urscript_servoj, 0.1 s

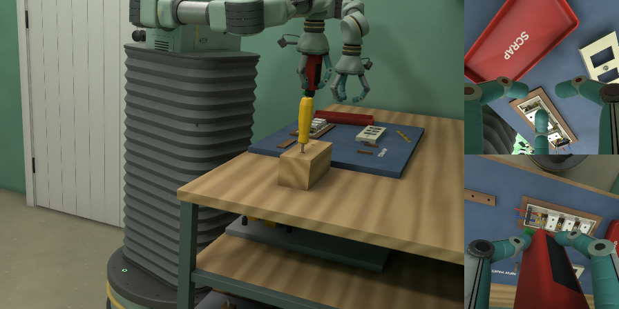R joints 90 1 -79 94 -131 121 138, 425 99 973, -1 5 -100, -7 100 5, 37, tips 0 -23 144, 24 13 146, -27 11 146. L joints 108 59 -117 118 -114 90 48, 427 311 902, 1 0 -100, 95 32 1, 37, tips 0 27 133, 23 -13 132, -23 -13 133. Torso joints 333. Base. Camera 1322 -1196 1180, -65 71 -27, 72 69 6
servoj([1.5635, 0.0105, -1.3834, 1.6325, -2.2873, 2.1041, 2.4064]) # right
rq_move(189) # right
set_thumb([0.000, -0.023, 0.144]) # right
set_index([0.024, 0.013, 0.146]) # right
set_middle([-0.027, 0.011, 0.146]) # right
servoj([1.8774, 1.0247, -2.0362, 2.0513, -1.9982, 1.5729, 0.8457]) # left
rq_move(189) # left
set_thumb([0.000, 0.027, 0.133]) # left
set_index([0.023, -0.013, 0.132]) # left
set_middle([-0.023, -0.013, 0.133]) # left
set_torso([0.333])
set_base([0.000, 0.000, 0.0000])

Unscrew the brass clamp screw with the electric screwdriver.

servoj([1.5590, 0.0118, -1.3840, 1.6355, -2.2899, 2.1005, 2.4093]) # right
rq_move(215) # right
set_thumb([0.000, 0.002, 0.131]) # right
set_index([-0.011, -0.005, 0.122]) # right
set_middle([0.012, -0.007, 0.121]) # right
servoj([1.8805, 1.0315, -2.0382, 2.0563, -1.9979, 1.5780, 0.8412]) # left
rq_move(194) # left
set_thumb([0.000, 0.025, 0.133]) # left
set_index([0.022, -0.013, 0.133]) # left
set_middle([-0.021, -0.012, 0.133]) # left
set_base([0.000, 0.000, 0.0003])
